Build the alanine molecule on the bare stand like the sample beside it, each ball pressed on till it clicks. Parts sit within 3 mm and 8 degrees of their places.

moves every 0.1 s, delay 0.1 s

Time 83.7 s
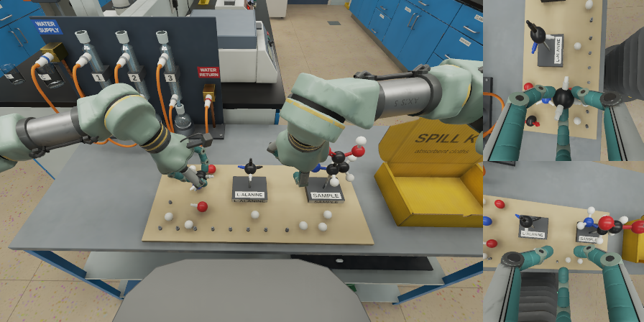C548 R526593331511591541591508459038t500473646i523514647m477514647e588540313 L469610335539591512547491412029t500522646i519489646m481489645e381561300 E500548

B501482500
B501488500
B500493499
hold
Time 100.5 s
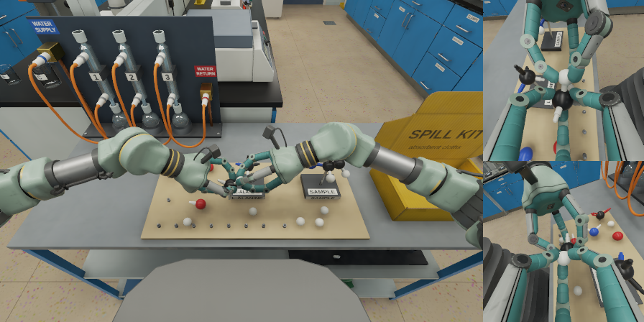C548 R497610332414550494532565569015t500484645i515507646m486506645e605584295 L488616333573567512541471413026t500519644i517487645m481488645e382580295 E500548

R503496498 Lt500470480i463523467m538523468
L499499499
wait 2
Rt500514493i481490489m518490490
Rt500501500i499500500m501500500
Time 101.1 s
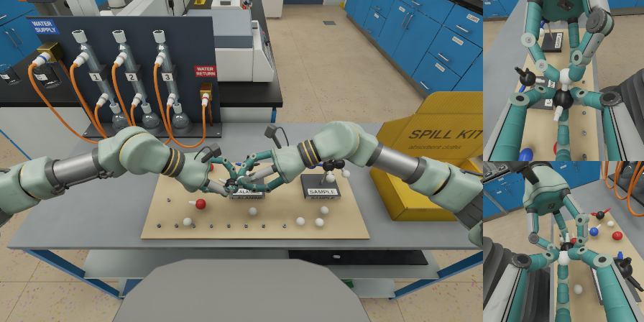C548 R498609332414550494532564569016t500484645i515507646m486507645e606584294 L488616333574566512540471413026t500520644i517488645m481489645e382580295 E500548

Rt500499500i501501500m499501500
Rt500498499i502501499m498501499
Rt500497499i502501499m497501499
Rt500496500i502501500
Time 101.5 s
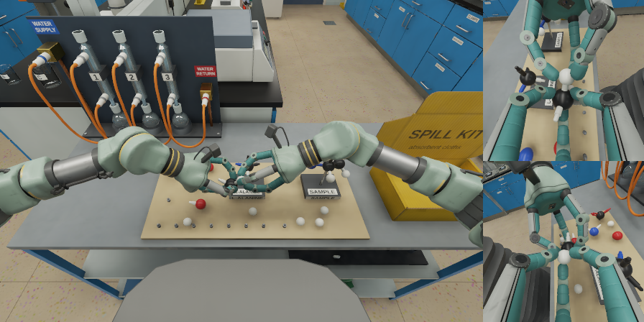C548 R498609332414550494532565569021t500482645i518509646m484508645e606584294 L488616333574566512541471413026t500520644i518488645m481488645e382580295 E500548

Rt500497500i502501500
Rt500498501i502502501m498502501 Lt500469479i462521467m537523469
R502498499t500498500i502502500m498502501 L499499499497498499500
R505495499t500498501m498503501 L498499499492493498500
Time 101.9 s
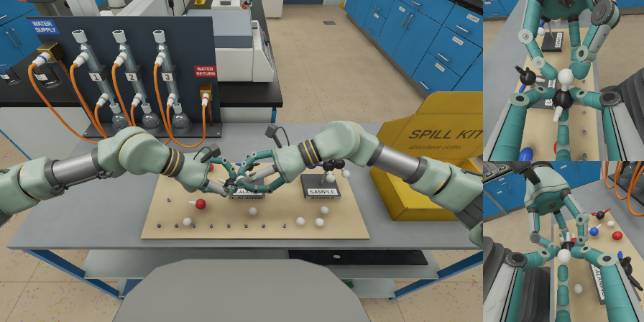C548 R498609332414550494532565569028t500478646i520511646m481510645e606584294 L488616333574566512541471414026t500519644i517487645m481488645e382580295 E500548

R512492500i501501500m498502501 L495499499483485496500
R519488500501499499500t500499501 L493499499474477494500
R522491499503496496500t500497500i502502500m497502500 L490498499465470492500
R519498497507492492500t500497500m497502500 L489498499459465491500
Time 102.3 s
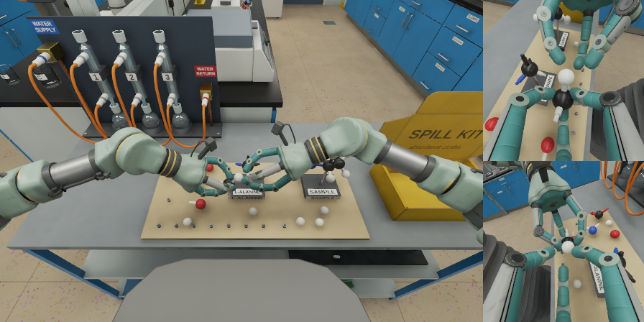C548 R502607332414551493532564570032t500476647i521512646m479512646e608582293 L486616333575565512553452430026t500519644i517487645m481488645e381581293 E500548

R511510494512487487500 L487498499456463491500
R503523491518483482500 L487499499455462491500
R497532490522479477500 L487499500454462490500
R495536491524477475500 L487499500454462490500
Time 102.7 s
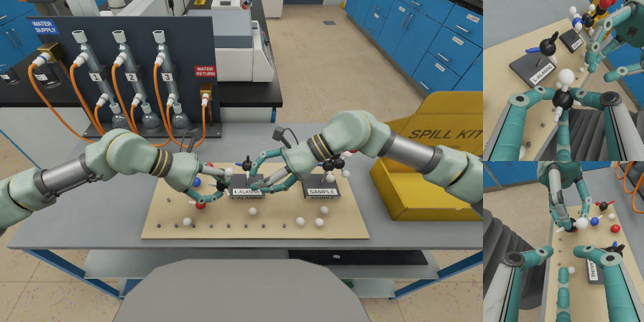C548 R506611330424564490530548583037t500473647i523513646m477513646e609577295 L482616333576564512565425488026t500519644i517487645m481488645e379585289 E500548

R496535494525477474500 L487499499455464490500
R498534496526478474500 L488499499456465491500
R499531498526479474500 L490499499462470492500
R499529500525481475500 L493499499470477494500
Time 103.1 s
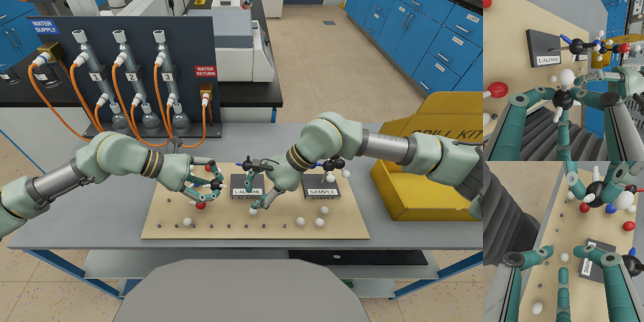C548 R506625328449586495515515598037t500473647i523513646m477514646e602571303 L478616333578561511548430553026t500519644i517487645m481488645e377588285 E500548

R499523502522484479500 L495498499481485496500
R500517502517488484500 L498498499490492498500
R500510501512492490500
R501504500
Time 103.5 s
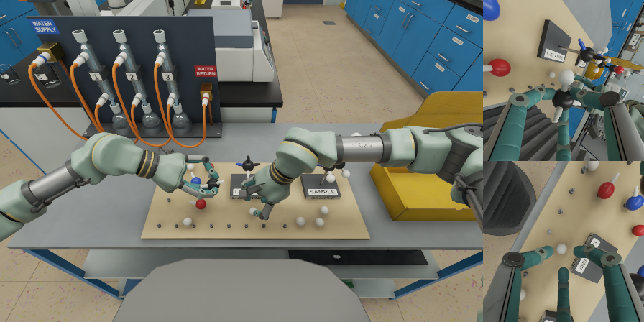C548 R506633330472595511496488599037t500473647i523513646m477514646e591565311 L477616333579560511533442575026t500519644i517487645m481488645e376589282 E500548

hold
R501499499500500499500
hold
hold
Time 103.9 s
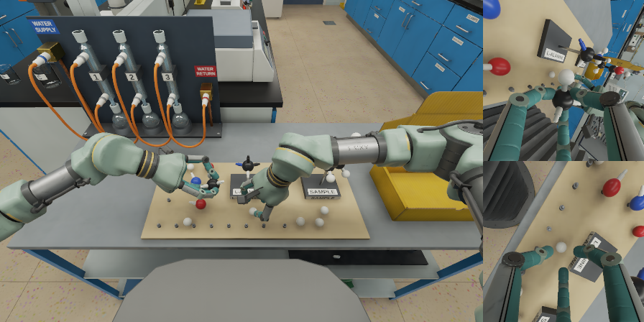C548 R506634330473596512494486599037t500473647i523513646m477514646e590565311 L477616333579560511533443575026t500519644i517487645m481488645e376589282 E500548

R499503499t500502500i499499500m502499500
R499509500t500504499i496498499m504498499
R498516501t500501500i499499500m502499500
R498521502t500504498i495497498m505497498
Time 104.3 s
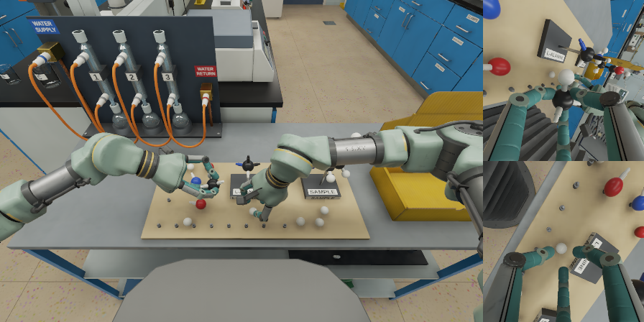C548 R506635330474596512494486599032t500476646i521512646m479512646e590565312 L477616333579560511533442575026t500519644i517487645m481488645e376589283 E500548

R497523501501500500500t500499501i501500501m499500501
R497522501t500499501
R498517500t500498501
R499512500
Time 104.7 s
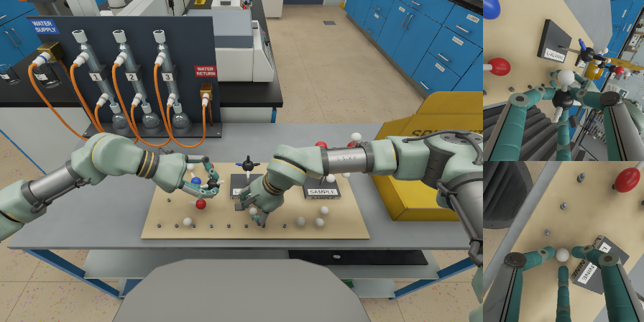C548 R505643331474596513494485599032t500475647i521512646m479512647e588570311 L477616333579560511533442575026t500519644i517487645m481488645e376589282 E500548

hold
Lt501469479m537524470
Rt500504500i496498500m504498500
Rt500505500i495498500
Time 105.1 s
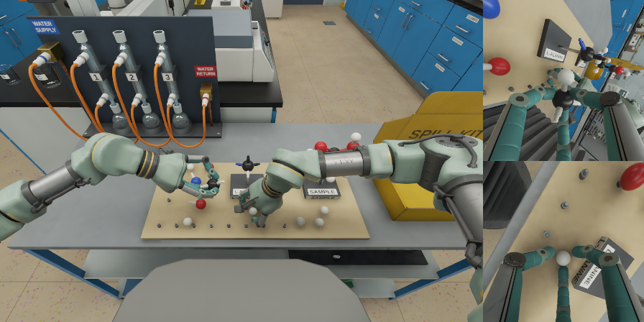C548 R505645331474596513494485599032t500476647i521512647m479512647e587572311 L477616334579560512533442575026t500519644i517487645m480489645e376589283 E500548

Ri495498500m505497500
Rt500505500i495497500m505497500
Rt500505500i495497500m505497500
Rt500505500i495497500m505497500
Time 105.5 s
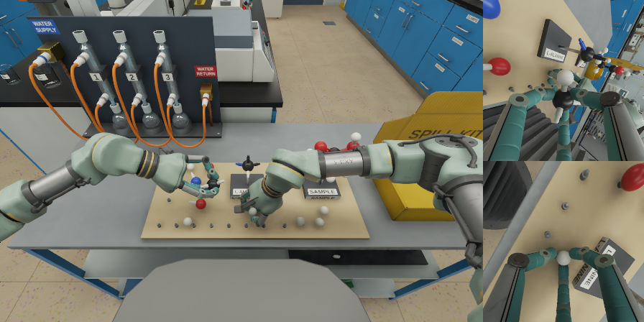C548 R505645331474596512494486599020t500481647i515509647m484509647e587572311 L477616334579560511533442575026t500519644i516487645m480489646e376589283 E500548

Rt500501499i498499499m502499499 Lt501469479i464523468m539523468
Rt500506497i492495495m508496495
Rt500511494i485492491m515492491
Rt500515493i481490489m518490489
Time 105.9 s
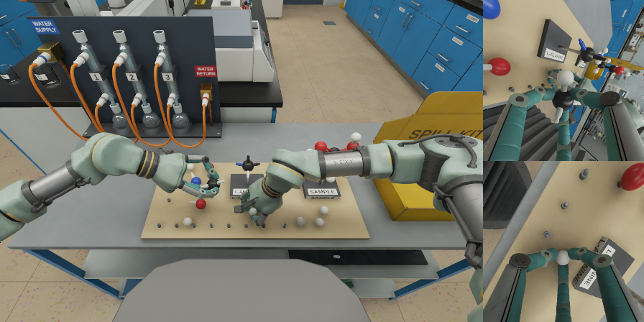C548 R505646331474596513494486599018t500482646i515508647m485508646e587572311 L477616334579560511533442575026t500519644i516487645m480489646e376589283 E500548

hold
hold
R501496499t500513494
R502491499
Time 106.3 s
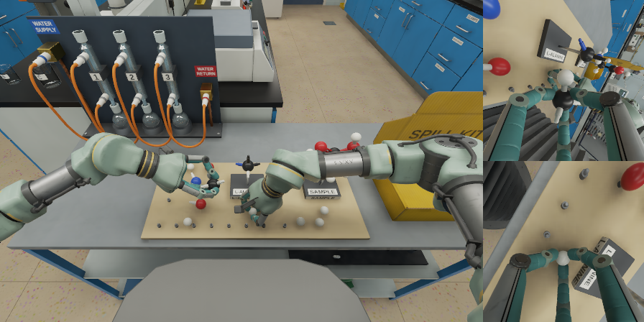C548 R505646331474596513494485599017t500483646i514508646m486508646e587572311 L477616333579560511533442575026t500519644i516487645m480489646e376589283 E500548

R503482498499500502500t500511495i485492491m515492492
R504474498499499506500t500509496i488493493m512494494
R505467497497498513500
R506462498496497521500 L502499499
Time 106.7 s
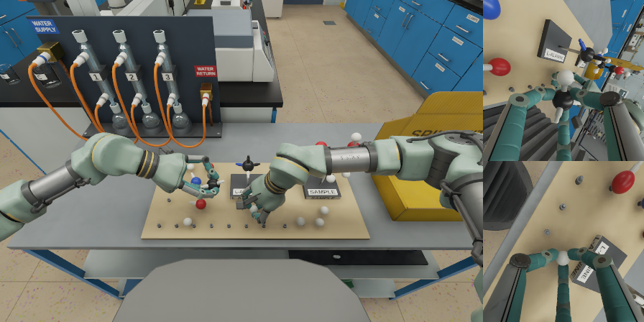C548 R505640331470595512494486599017t500482646i514508646m486508646e589570311 L477616333579560511533442575026t500519644i516487645m480489646e376589282 E500548

R506459498495496529500 L506499499
R507457498497497535500t500510496i486493493m513493493 L513499499501501500500
R507455498500499539500t500511495i485492491m515492492 L522498499502502500500t501469479i464524469
R507453498504502539500t500513494i483491490m517491491 L529498499503503500500
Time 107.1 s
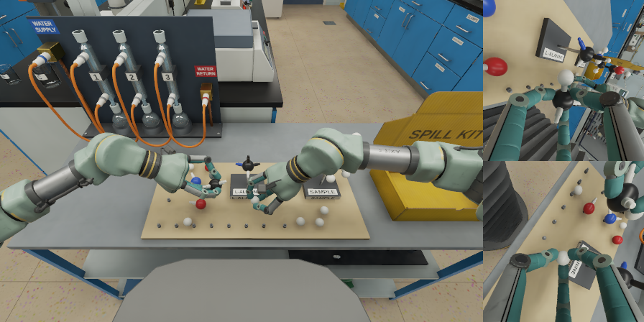C548 R506626330441581506495489599017t500482646i514508646m486508646e603571302 L479616333579560511533442574026t500519644i516487645m480489646e377590283 E500548

R505452498508505537500i482490490m517490490 L529498500503502500500
R503455497511508534500 L523499500503502499500
R497465498512509528500 L513499499
R491477498510508521500 L505499499
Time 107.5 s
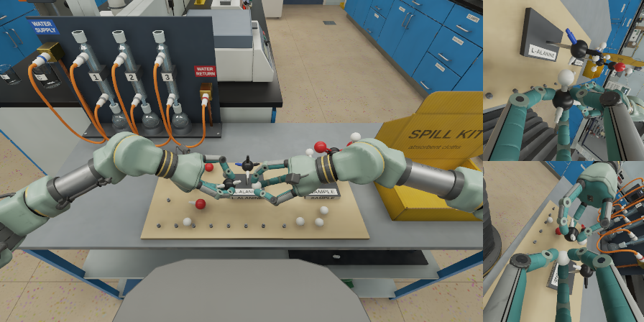C548 R507610330414549516507480598017t500483646i514508646m486508646e616577286 L487616334580560511535440572026t500519644i516487645m480489645e382592288 E500548

R487490499506505512500
R487499500503502506500t500509496i488493494m513494494 L500499499
R490502500
Ri488493493
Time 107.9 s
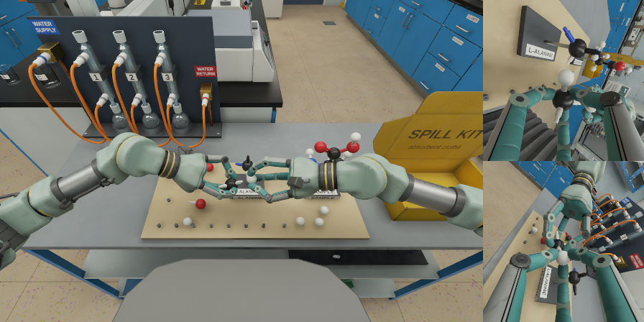C548 R503606331409534524516474595017t500482646i514508647m485508646e618583281 L488616334580559511535439571026t500519644i516487645m480489645e384593289 E500548

hold
hold
hold
R498500499
R496501500501501499500
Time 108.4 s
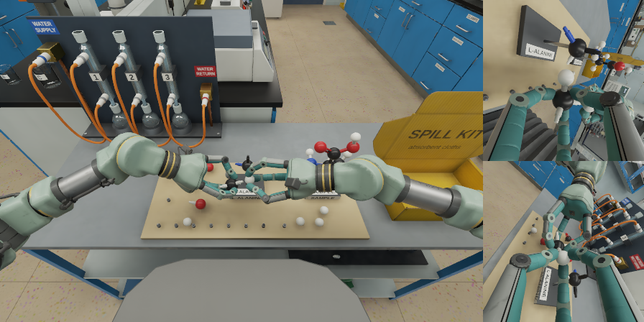C548 R502607331409534524516474595017t500482646i514508646m486508646e617584281 L488616334580559511535439571026t500519644i516487645m480489645e384593289 E500548

R494503500
R493503500
R494503500 Lt501469478m539522468
R494503500
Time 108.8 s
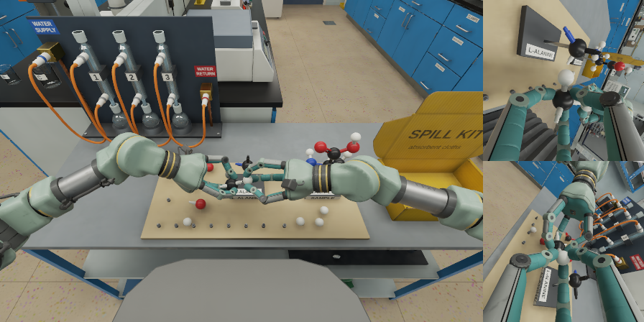C548 R501608331410535525516473595017t500482646i514508646m486508646e616585282 L488616334580559511535439571026t500519644i516487645m480489645e384593289 E500548

R494503500
R493503500
R494503500
R494503500
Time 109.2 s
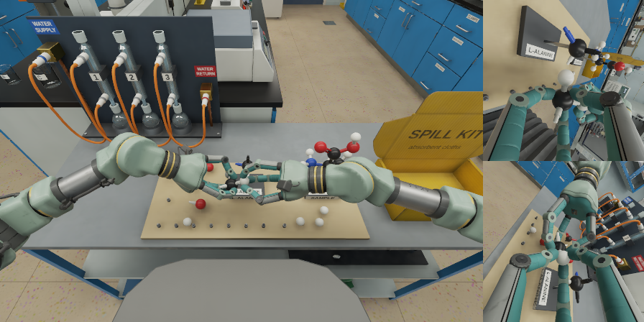C548 R499610332410535525516473595017t500482646i514508646m486508646e614587284 L488616334580559511535439571026t500519644i517487645m480488645e384593289 E500548

R495503499
R500498498t500511495i484492491m515492492 L500498499t501470479
Rt500512494m515491491
Ri483491491
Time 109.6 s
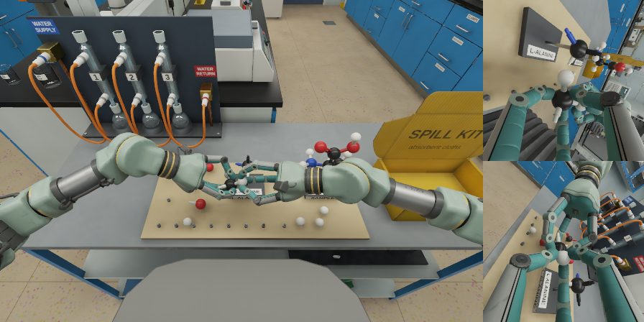C548 R498610332410535525516473595017t500483646i515508646m486508646e613588284 L488616334580559511535439571026t500519643i517487645m481488645e383593288 E500548

Rt500512495
R500499499
hold
Rt500513494i482490490m517490490
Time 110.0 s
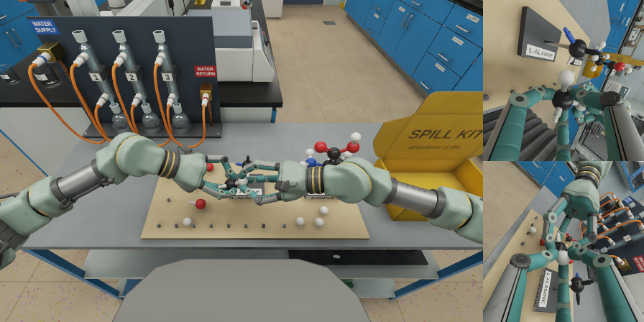C548 R498610332410535525516473595017t500483646i514508646m486508646e614587284 L488616334580559511535439571026t500519643i517487645m480488645e383593289 E500548

R498500499t500519490i476487484m524487484 Lt501470479i463524468m538524468
R496502499t500520489i475486482m525486483 Lt501470479
R494503499i474486482 Lt501470479
R492504500t500522487i471484479m527484480 Lt501470480
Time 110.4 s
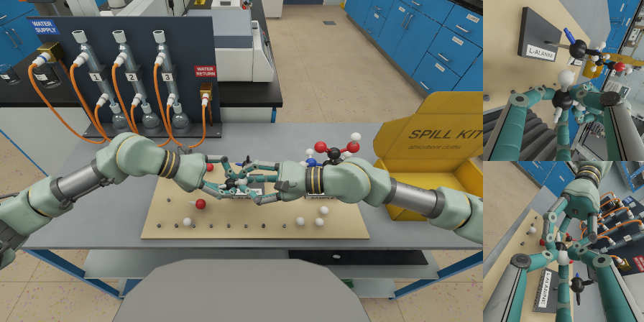C548 R498610332410535525516473595016t500483646i514508646m486508646e613587284 L488616334580559511535439571026t500519643i517487645m480488645e383593289 E500548

R491505500t500524485i468483475m530482476 Lt501470480
R490506500t500526484i466481472m533481473 Lt501470480m537524469
R490506500 Lt501470480
R490506500 Lt501470480i463524468
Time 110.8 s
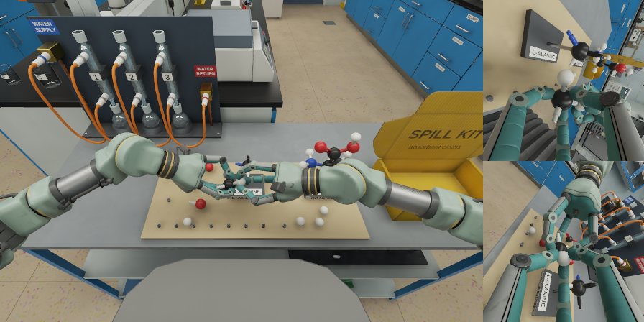C548 R496612332410534525516473595015t500484645i514508646m487508645e612589284 L487617334579560512535440572026t500518643i518486645m481487645e383592288 E500548

Lt501471480
R493505499 Lt500472482i462525466m538524466
hold
hold
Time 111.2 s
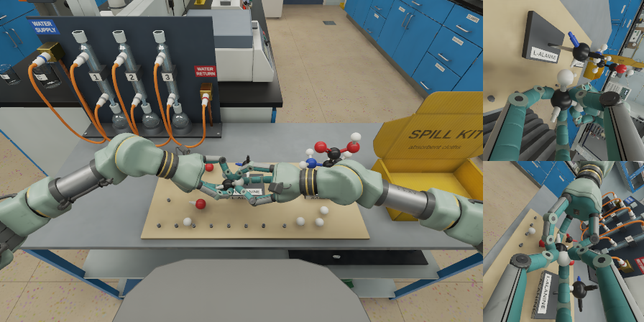C548 R495612332410534526517473595015t500484645i514508646m487508645e611590285 L487617334579560512535440572026t500518643i519486645m482486645e383592288 E500548

hold
R497501500
R500499499
R504497499
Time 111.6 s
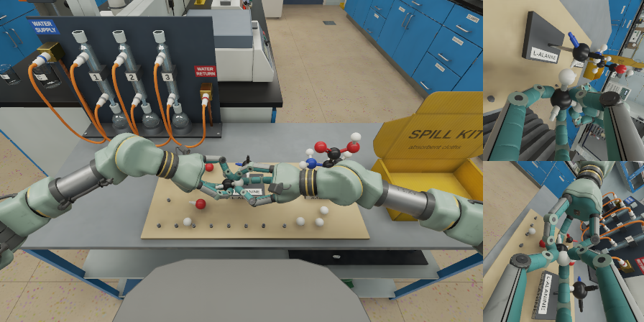C548 R496612332410534525517473595015t500484645i515507646m488508645e611590285 L487617335579560512535440572026t500518643i520488646m484486645e383592288 E500548

R506495498
R507494498
R507494498
R505495499
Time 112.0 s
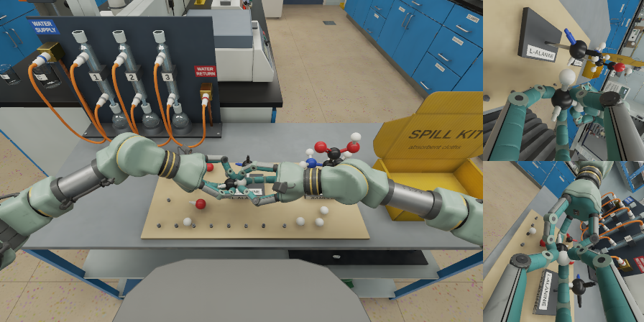C548 R498611331410534525516473595015t500483645i514507646m487508645e613588284 L488616334580559511535439571026t500519644i519488645m483487645e384593289 E500548

Lt500471481i462523468m538524467
hold
hold
R499499499
hold
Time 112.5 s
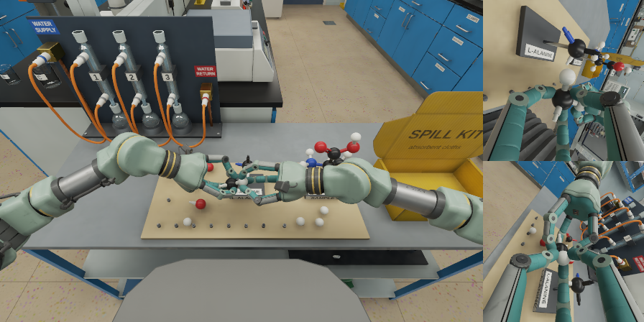C548 R498610331410535525516473595015t500483646i514507646m487507645e614587283 L489616334580559511535439571026t500519644i519488645m482488645e384593289 E500548

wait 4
Ri467481473m534482473
hold
Lt500470480i463523469m538522467
Rt500514493i481489489m519490489
Rt500501500i499500500m500499500
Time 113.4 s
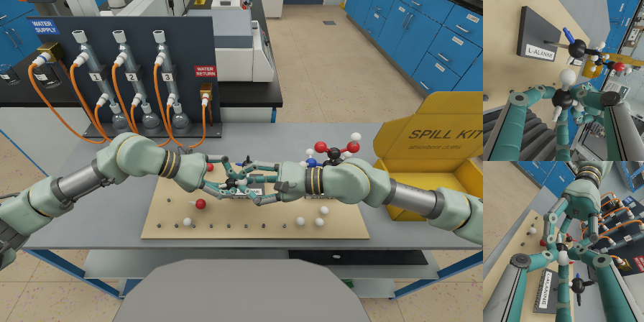C548 R498610331410535525516473595015t500483646i514507646m487508645e613588284 L488616334580559511535439571026t500519644i519489645m482487645e384593289 E500548

Rt500499500i501501500m499501500
Rt500498500i502502500m498502500
Rt500498499i502502499m498502499 L500499498
Rt500496499i505504500m495503500
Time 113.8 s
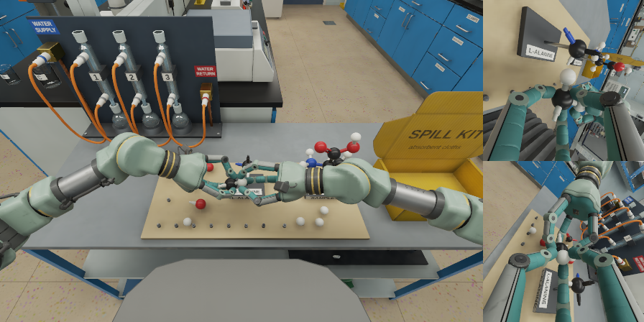C548 R498610331410535525516473595021t500480647i516508647m485508646e613588284 L488616334580559511535439571026t500519644i519489645m483487645e384593289 E500548

R499499498t500496499
Rt500496500m496502501
R502497498t500499500 L499499500497498499500
R508494497t500501501 L497500501492494498500
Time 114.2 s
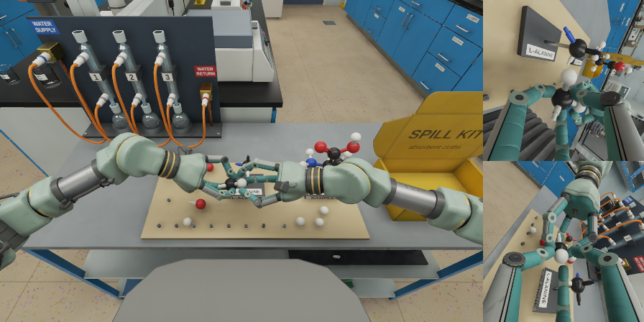C548 R498610331410535525516473595031t500475646i521511647m480511646e613588284 L488616334580559511535439571026t500519644i520490645m484486644e384593289 E500548

R516491496499500500500m499501500 L494501503483487496500
R523488494497501500500 L491502505473479494500m536524469
R524485494492502498500t500492500i507504500m493504500 L488503507464472492500
R520482497483504497500m493504500 L486504509459468491500
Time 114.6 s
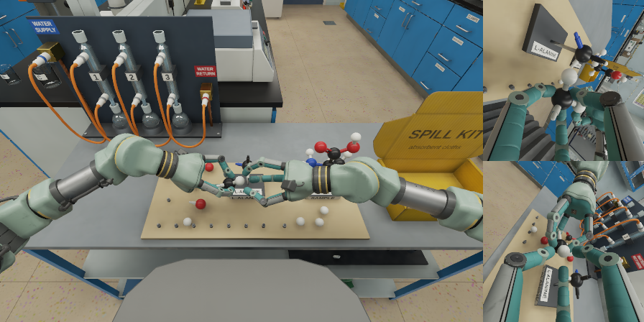C548 R502608331410535525517474595032t500476647i521512647m479512646e617585281 L487617335581558511524451584026t500519644i520490645m484486644e383594287 E500548

R511479502472507494500 L484505510456466490500
R502478507461511491500i502502500 L483506510455466489500
R495478511456515488500 L482506510454466488500i460521469m535525469
R492479513455519486500 L482505510454466488500
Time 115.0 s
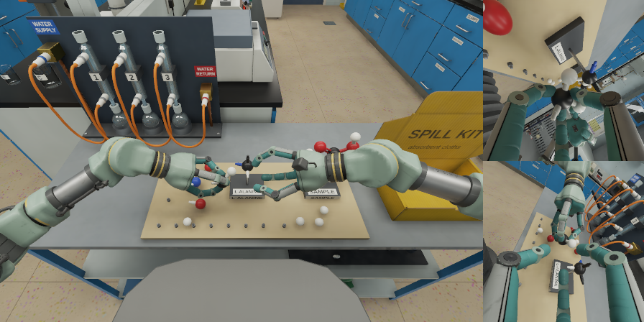C548 R508603331414546520523500597048t500468647i528516647m472516647e619577283 L482618339582556514485497599026t500519644i521490645m484486644e382598283 E500548

R492480513457522484500 L481505511454466488500
R492482513459526482500 L481505510454466487500
R492484512462529480500 L480505510454466486500
R492488511466532478500e461456538 L480504510455467486500
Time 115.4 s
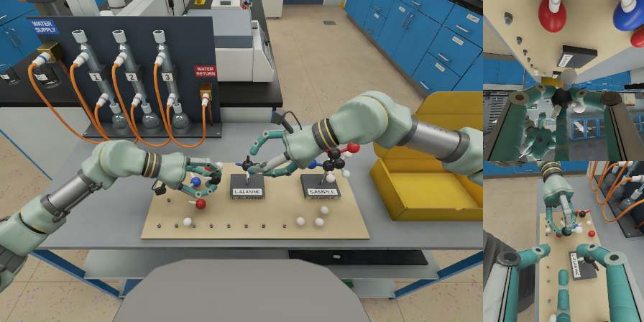C548 R506597335427568510548540578048t500468647i528516647m472516647e610566297 L476621342583553518453550573026t500519644i520490645m484486644e382601278 E500548

R492490511470535477500e457458535 L480504510456468486500
R492494511474537477500e456460531 L480504510457469486500
R492496511479540477500 L482503509462473487500t500469479i460520468m535525469
R492500511483542477500 L486503506471479490500
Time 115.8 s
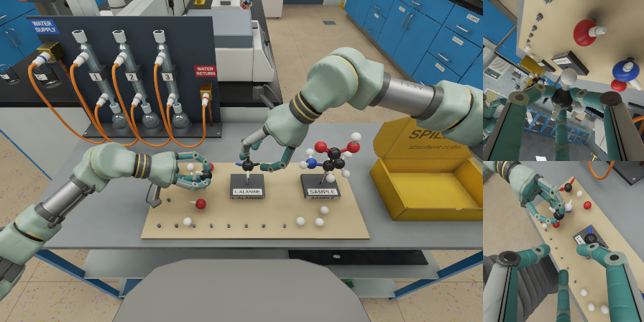C548 R503595340453588504585544529048t500468647i528516647m472516647e594550311 L468623347583550524447584510026t500519644i520490645m484486644e382605273 E500548

R492503511488544477500 L492502503481486493500
R492505510492545478500 L496500501
R492508510496546479500
R493510510500547480500
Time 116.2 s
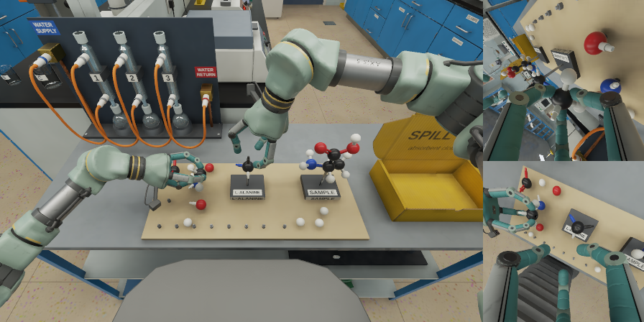C548 R502596343477597507596524483048t500468647i528516647m472516647e582542316 L465625348583549526454587483026t500519644i520489645m484486644e382606272 E500548

R493512510504548481500
R493514509508549482500
R493515508512549484500
R493517508516548485500 Lm534526469
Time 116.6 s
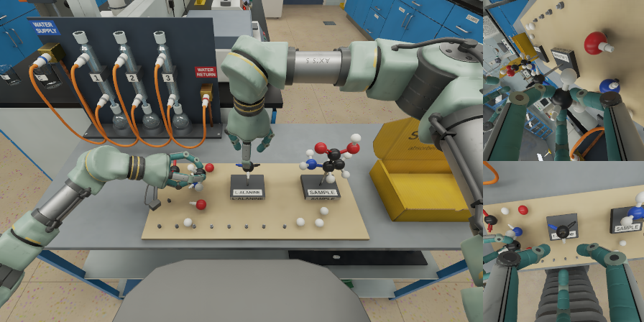C548 R500601347506599513576504435048t500468647i528516647m472516647e564537320 L465624348583549526455587482026t500519644i520489645m484486644e382606272 E500548

R494517509519547487500
R494517508521545489500
R495515507519539491500
R496512505516529494500
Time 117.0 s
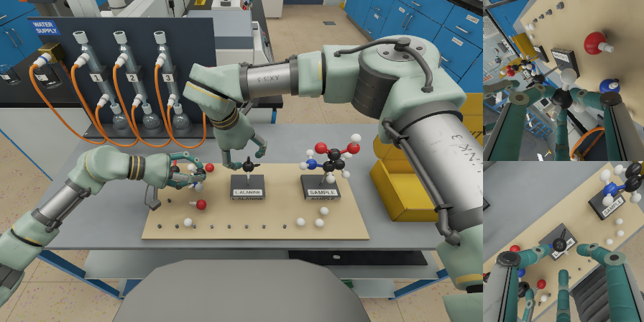C548 R498607351534591522525514404048t500468647i528516647m472516647e543538322 L465624348583549526455587482026t500519644i520489645m483487644e382606272 E500548

R499507503511519496500
hold
R501500499
Re498506500
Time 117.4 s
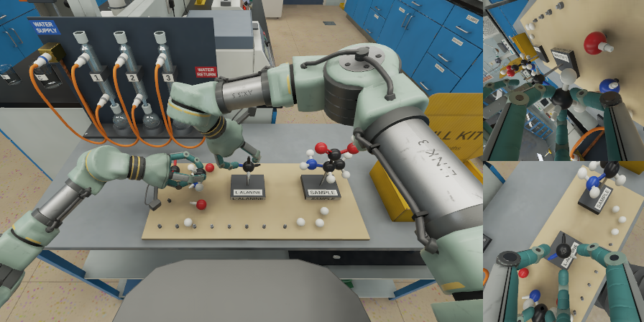C548 R498610353544587525505525403048t500468647i528516647m472516647e538540321 L465624348583549526455587482026t500519644i520489645m483487644e382606272 E500548

hold
hold
Li460520469
hold
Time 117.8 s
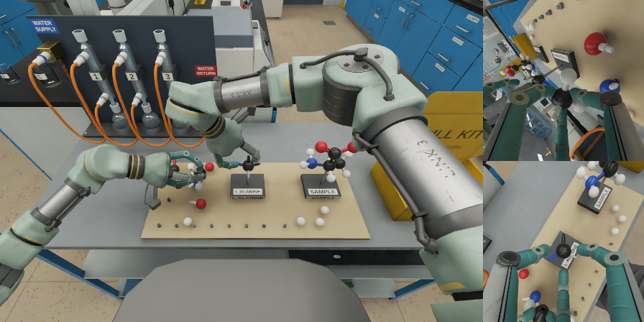C548 R497609353544586525505525403048t500468647i528516647m472516647e538540321 L465623348583549526455587483026t500519644i520489645m483487644e382606272 E500548

hold
R502499499 L502498499
R503499499
hold
hold
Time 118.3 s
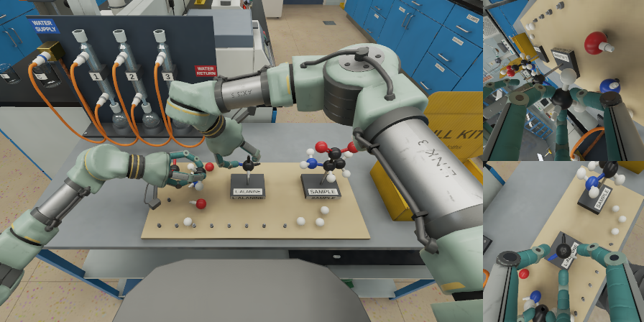C548 R498609353544586525505525403048t500468647i528516647m472516647e538540321 L465623348583549526455587483026t500519644i520489645m483487645e382606272 E500548

hold
hold
R502503499
R503509500
R504516500
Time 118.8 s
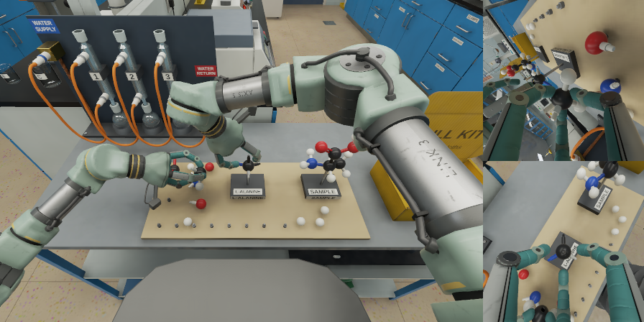C548 R498610353544586525505525403048t500468647i528516647m472516647e539540321 L465623348583549526455587483026t500519644i520489645m483487645e382606272 E500548

R505521501
R505522501
R505521501
R505516501 Lt500469478i460519469
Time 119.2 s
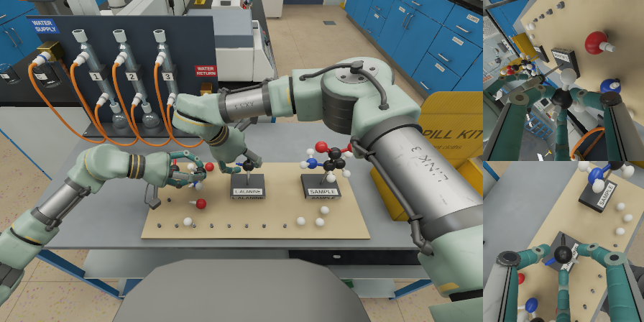C548 R499617353544586525505525403048t500468647i528516647m472516647e539545322 L465623348583549526455587482026t500519644i520489645m483487645e382606272 E500548

R504512500
R503506500
hold
hold
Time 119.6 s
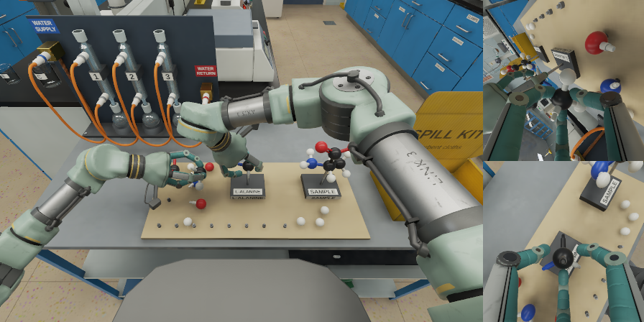C548 R500621354544586525505525403048t500468647i528516647m472516647e540548322 L465623348583549526455587483026t500519643i519488645m483487645e382606272 E500548

Rt500504500i496498500m503498500
Rt500512500i490494500m510494500
Rt500512500i490494500m510494500
Rt500505499i494496498m506497498
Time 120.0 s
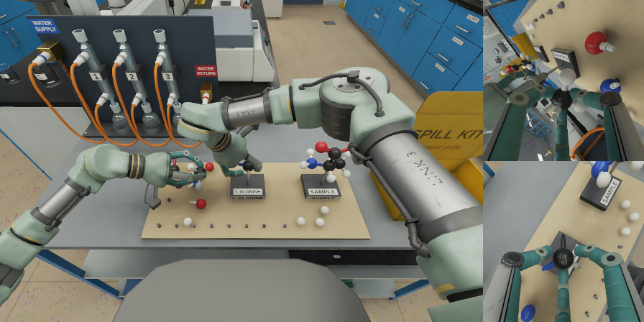C548 R500621354544586525505525403035t500475647i522513647m478513647e540548322 L465623348583549526455587483026t500519643i519488645m483487645e382606272 E500548

Rt500515492i481489489m518490489 Li461521469m535526469
Rt500527483i467481475m532481476
Rt500531481i464479471m535480472
Rt500525486i470482479m529483480
Rt500526485i468480476m531482477
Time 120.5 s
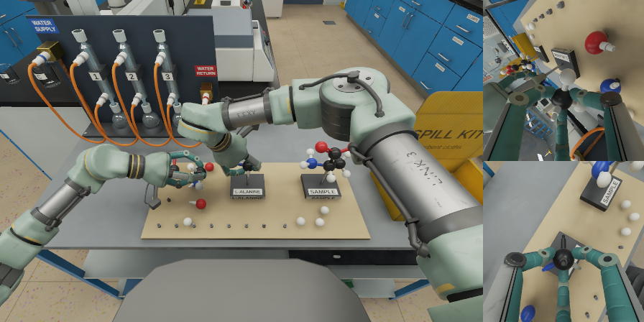C548 R500621354544586525505525403028t500478645i519512645m481511645e540549322 L465623348583549526455587483026t500519643i519488645m483487645e382606272 E500548

Rt500530482i465478472m535480473
Rt500533479i462477467m538478468
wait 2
R500494498
R501490498500498500500
R501485498500492500500
R501481498500484501500
R501482497501472501500
